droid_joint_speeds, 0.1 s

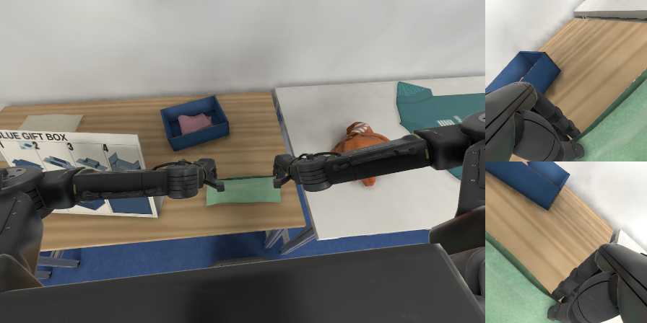R joints 84 55 -124 133 16 -60 102, 405 -151 103, 0 10 -99, 99 10 1, 5, tips 13 26 106, 18 44 106, 4 44 107, -11 39 103, -23 40 92. L joints 62 42 -97 127 20 -73 89, 413 60 103, -1 -10 -99, -99 17 -1, 3, tips 13 -27 106, 18 -43 106, 3 -43 106, -11 -38 102, -23 -40 92. Torso joints 769. Base. Head -6 57. Camera 123 -7 645, 54 -5 -84, -10 -99 0

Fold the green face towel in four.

[0.13, 0.20, 0.01, 0.17, 0.11, 0.04, -0.13, 1.00, 0.000, 0.000, 0.000, 0.000, 0.000, 0.000, 0.000, 0.000, 0.000, 0.000, 0.000, 0.000, 0.000, 0.000, 0.000, 0.02, 0.00, 0.07, 0.17, 0.05, -0.14, 0.06, 1.00, 0.000, 0.000, 0.000, 0.000, 0.000, 0.000, 0.000, 0.000, 0.000, 0.000, 0.000, 0.000, 0.000, 0.000, 0.000, 0.000, 0.000, 0.000, 0.00, 0.00, 0.00]
